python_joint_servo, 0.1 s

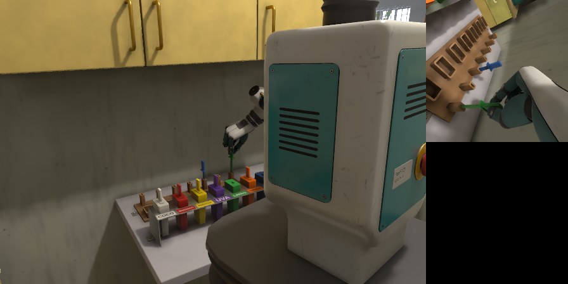R joints 55 27 48 61 -85 -101, 641 -379 136, 43 1 -90, 19 98 10, 0, tips 15 35 125, 17 53 126, 6 44 72, -10 41 64, -21 39 57. Torso joints 386. Base. Camera -218 389 517, 75 -59 -28, -63 -78 -3
arm.servo_j([0.954, 0.477, 0.835, 1.071, -1.492, -1.765])
arm.gripper.move(0.000)
arm.move_thumb(0.015, 0.035, 0.125)
arm.move_index(0.017, 0.053, 0.126)
arm.move_middle(0.006, 0.044, 0.072)
arm.move_ring(-0.010, 0.041, 0.064)
arm.move_little(-0.021, 0.039, 0.057)
torso.move(0.386)
base.move(0.000, 0.000, 0.000)

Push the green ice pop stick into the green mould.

arm.servo_j([0.908, 0.505, 1.053, 1.101, -1.575, -1.607])
arm.move_thumb(0.017, 0.051, 0.120)
arm.move_index(0.019, 0.037, 0.120)
arm.move_middle(0.006, 0.044, 0.069)
arm.move_ring(-0.010, 0.041, 0.061)
arm.move_little(-0.020, 0.040, 0.055)
